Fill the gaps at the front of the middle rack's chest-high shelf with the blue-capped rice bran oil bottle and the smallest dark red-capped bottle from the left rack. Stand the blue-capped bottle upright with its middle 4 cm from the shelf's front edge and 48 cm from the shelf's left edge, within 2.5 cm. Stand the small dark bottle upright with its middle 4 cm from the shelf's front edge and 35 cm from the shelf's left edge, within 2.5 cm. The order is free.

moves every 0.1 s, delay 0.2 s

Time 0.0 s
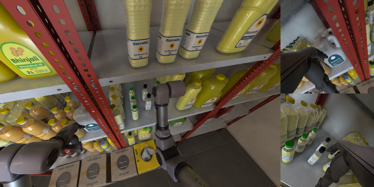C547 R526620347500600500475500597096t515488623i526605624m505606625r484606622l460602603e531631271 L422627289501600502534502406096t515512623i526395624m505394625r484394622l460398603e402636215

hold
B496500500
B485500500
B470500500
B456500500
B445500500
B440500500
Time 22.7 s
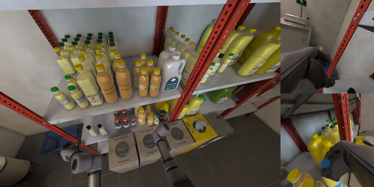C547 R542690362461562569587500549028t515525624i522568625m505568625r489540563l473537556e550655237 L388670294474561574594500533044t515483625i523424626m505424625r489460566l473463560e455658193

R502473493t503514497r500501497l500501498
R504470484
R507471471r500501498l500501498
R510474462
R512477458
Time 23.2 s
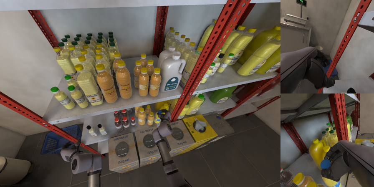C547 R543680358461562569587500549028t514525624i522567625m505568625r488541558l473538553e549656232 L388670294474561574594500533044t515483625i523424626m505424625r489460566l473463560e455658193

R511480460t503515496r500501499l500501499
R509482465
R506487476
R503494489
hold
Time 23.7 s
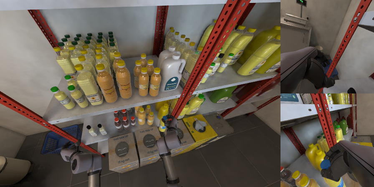C547 R548668336461562568587500549028t514525624i522567625m505568625r488542556l472540551e549657213 L388670294474562574594500533044t515483625i523424626m505424625r489460566l473463560e455658193

hold
hold
hold
B500499500
B500495500
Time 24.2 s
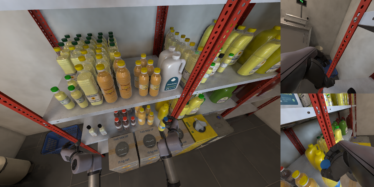C547 R549667335461562569587500549028t515525624i522567625m505568625r488542556l472540551e549657210 L388670294474562574594500533044t515483625i523424626m505424625r489460566l473463560e455658193

B500487500
B500477500
R503498501 B500467499
B500458499
B500450499
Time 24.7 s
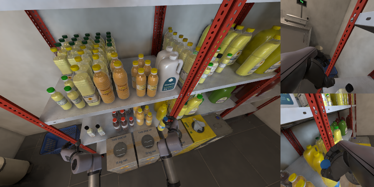C547 R548667335461562569587500549028t515525624i522567625m505568625r488542556l472540551e547657210 L388670294474562574594500533044t515483625i523424626m505424625r489460566l473463560e454658193

B500443500
B500438500
B500435499
B500431499
B501429499
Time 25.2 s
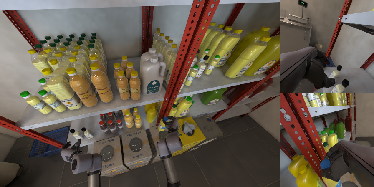C547 R549667335461562569587500549028t515525624i522567625m505568625r488542556l472540551e549657210 L388670294474562574594500533044t515483625i523424626m505424625r489460566l473463560e455658193

B501428499
Rt504515496r500501499l500501499 B500428499
B500432499
B500435499
B500441499
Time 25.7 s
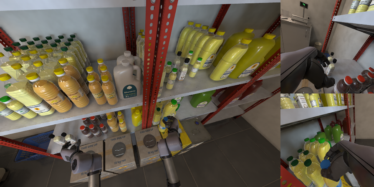C547 R549667335461562569587500549028t515525624i522567625m505568625r488543556l472540551e545657209 L388670294474562574594500533044t515483625i523424626m505424625r489460566l473463560e451658192

B500446500
B500453500
B500463499
B500471499
B500480500
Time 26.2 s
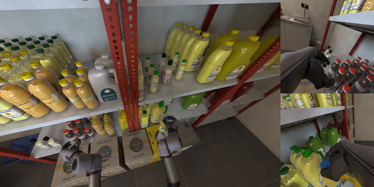C547 R549667335462562569587500549028t516525624i522568625m505568625r488543555l472541550e548657210 L389670294474562574594500533044t515483625i523424626m505424625r489460566l473463560e455658193

B500489500
hold
Rt502515496m500493497
hold
hold
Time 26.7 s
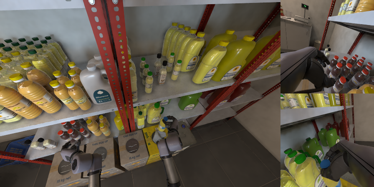C547 R549667335461562569587500549028t516525624i522567625m505568625r488543555l472541550e549657210 L388670294474562574594500533044t515483625i523424626m505424625r489460566l473463560e455658193

hold
hold
hold
hold
L497509510500499500500
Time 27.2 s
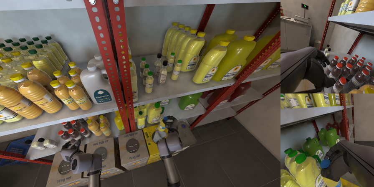C547 R549667335461562569587500549028t515525624i522567625m505568625r488543555l472541550e549657210 L388670294474561574594500533044t515483625i523424626m505424625r489460566l473463560e455658193

L494518519500497500500
L491526528500496500500
L490530533500495500500
L488534536500495500500
L487533537500496500500
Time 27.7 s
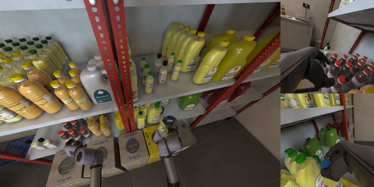C547 R549667335461562569587500549028t515525624i522567625m505568625r488543555l472541550e549657210 L385678302471562573593500537044t515483625i523424626m505424625r489460566l473463560e453657200

L487530534
L488526530500499500500
L490521524
L492516518
L494512514
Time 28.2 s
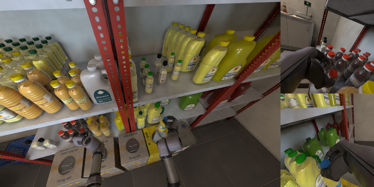C547 R549667335462562569587500549028t515525624i522567625m505568625r488543555l472541550e549657210 L379693318466561572591501542044t515483625i523424626m505424625r489460566l473463560e445651220

L495510511
L498506507
hold
hold
L500500500
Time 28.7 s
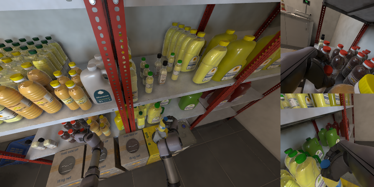C547 R549667335461562569587500549028t515525624i522567625m505568625r488543555l472541550e549657210 L376699326466561572591501542044t515483625i523424626m505424625r489460566l473463560e440646230

hold
Lt500498500i500503500m500502500
Rt501515496 Lt500494500i499506500m500505500
Li499506500m500505500
Lt500495500i499506500m500505500
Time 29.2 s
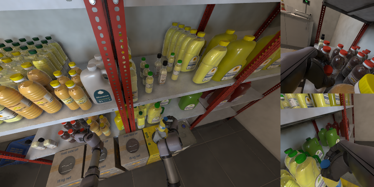C547 R549667335461562569587500549028t515525624i522567625m505568625r488543555l472541550e549657210 L376699326467561572591500542043t515482625i523425626m505425625r489460566l473463560e440646230

Lt500495500i499506500m500505500
Rt504514497m500492497 Lt500495500i499506500m500505500
Lt500499500i500502500m500501500
Lt500494499i500503499m500502499r500500499l500500499
Lt501489497i500505498m500504498r500500497l500500498
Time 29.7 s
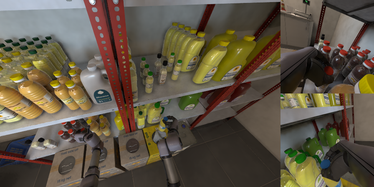C547 R549667335461562569587500549028t514525624i522567625m505568625r488543555l472541550e549657210 L376699325466561572591501542028t515476625i522434626m505432626r489460566l473463560e440646230

Lt501487496i500506498m500505498l500500497
L500499501t501488497r500500497
L500493500r500500497l500500498
L501486499i499506498r500500497l500500498
L501479496r500500497l500500498
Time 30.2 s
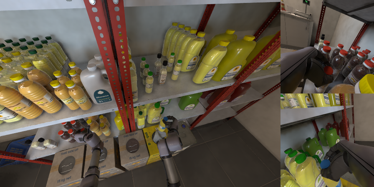C547 R549667335461562569587500549028t515525624i522567625m505568625r488543555l472541550e549657210 L376699325467561571591501542026t515474624i522434625m505432625r489460563l473463557e440646230

L502475492
L505475482r500499497l500499498
L508477472
L510479463
L510482459t502489497m500506498r500499499l500499498
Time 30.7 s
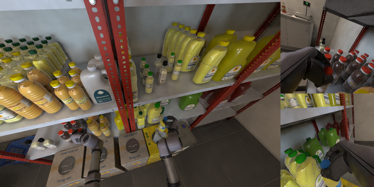C547 R549667335461562569587500549028t515525624i522567625m505568625r488543555l472541550e549657210 L377688320467562572591500542026t514474624i522434625m505432625r488459558l473462554e443650223

L510483458
L510484460
L509485464
L507488471
L504493483
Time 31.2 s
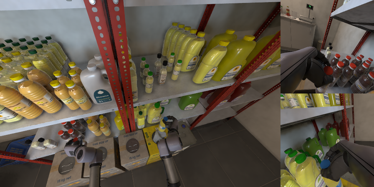C547 R549667335461562569587500549028t515525624i522567625m505568625r488543555l472541550e549657210 L383679298467562571591500542026t515474624i522434625m505432625r488458557l472461551e450657202

hold
Rt501515497
L500499502
hold
hold
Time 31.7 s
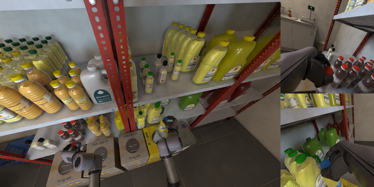C547 R549667335461562569587500549028t515525624i522567625m505568625r488543555l472541550e549657210 L384677292467561572591500542026t515474624i522434625m505432625r488458557l472461551e453658194

hold
hold
Rt504515496i500494499m500493498
hold
hold
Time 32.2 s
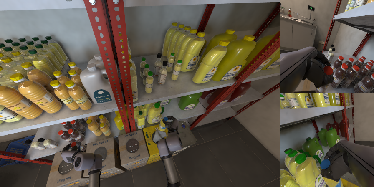C547 R549667335461562569587500549028t514524624i522567625m505568625r488543555l472541550e549657210 L384677292467561572591500542026t515474624i522434625m505432625r488458557l472461551e453658194

hold
hold
hold
hold
Rt502514497i500492498m500492497
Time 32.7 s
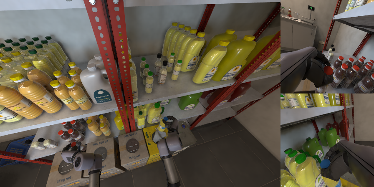C547 R549667335461562569587500549028t516525624i522568626m505568625r488543555l472541550e549657210 L384677292467561572591500542026t515474624i522434625m505432625r488458557l472461551e453658194

hold
hold
hold
hold
hold
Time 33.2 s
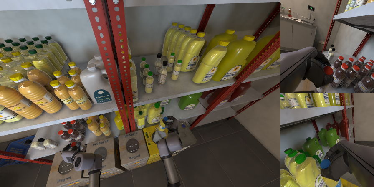C547 R549667335461562569587500549028t515525624i522568625m505568625r488543555l472541550e549657210 L384677292467561572591500542026t515474624i522434625m505432625r488458557l472461551e453658194

B499499500
B498497500
B497495500
B497494500
B496493500
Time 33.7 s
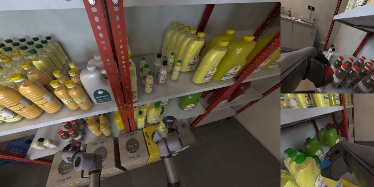C547 R549667335461562569587500549028t515525624i522568625m505568625r488543555l472541550e549657210 L384677292467561572591500542026t515474624i522434625m505432625r488458557l472461551e453658194

B496492500
B495491500
B495491500
Lt503489498r500499499l500499499 B495491500
B495491500
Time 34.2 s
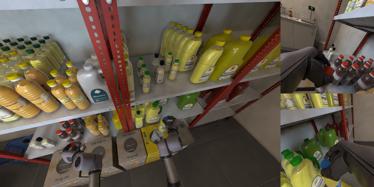C547 R549667335461562569587500549028t515525624i522568625m505568625r488543555l472541550e549657210 L384677292467561572591500542026t515474624i522434625m505432625r488458557l472461551e453658194

B495491500
B495492500
B496492500
B496493500
B497494500
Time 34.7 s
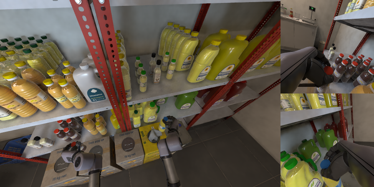C547 R549667335461562569587500549028t515525624i522568625m505568625r488543555l472541550e549657210 L384677292467561572591500542026t516474624i522434625m505433625r488457556l472460550e453658194

B497496500
Lt500489497 B498497500
hold
B498496500
B493487500
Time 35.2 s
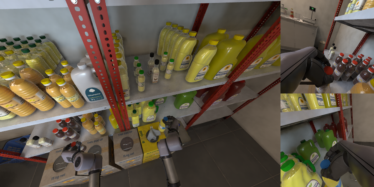C547 R549667335461562569587500549028t515525624i522568625m505568625r488543555l472541550e549657210 L384677292467561572591500542026t516474624i522434625m505433625r488457556l472460550e453658194

B486474499
B479462499
B474453500
B471448500
B471449500
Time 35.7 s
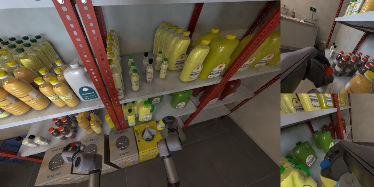C547 R549667335461562569587500549028t515525624i522567625m505567625r488543555l472541550e546657211 L384676293467561572591500542026t515474624i522435625m505433625r488457556l472460550e450658195

B474453500
Rt502515496m500494498 B479462500
B486475499
B493488500
hold
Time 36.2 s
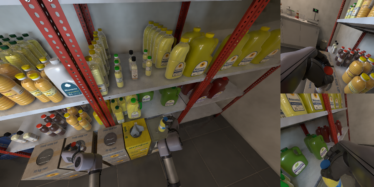C547 R549667335461562569587500549028t515525624i522567625m505568625r488543555l472541550e547657211 L385677292467562571591500542026t515474624i522435625m505433625r488457556l472460550e451658195

hold
hold
hold
hold
hold
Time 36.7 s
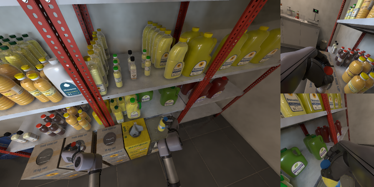C547 R549667335461562569587500549028t515525624i522567625m505568625r488543555l472541550e549657210 L384677292467561572591500542026t515474624i522435625m505433625r488457556l472460550e453658194

hold
hold
hold
hold
hold
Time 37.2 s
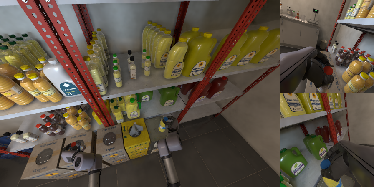C547 R549667335461562569587500549028t514525624i522567625m505568625r488543555l472541550e549657210 L384677292467561572591500542026t515474624i522435625m505433625r488457556l472460550e453658194

Rt504515496
hold
hold
hold
hold
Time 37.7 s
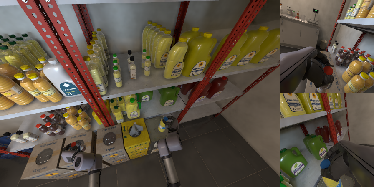C547 R549667335461562569587500549028t515525624i522568625m505568625r488543555l472541550e549657210 L384677292467561572591500542026t515474624i522435625m505433625r488457556l472460550e453658194

hold
hold
hold
hold
R500485504 L501486504500502500500
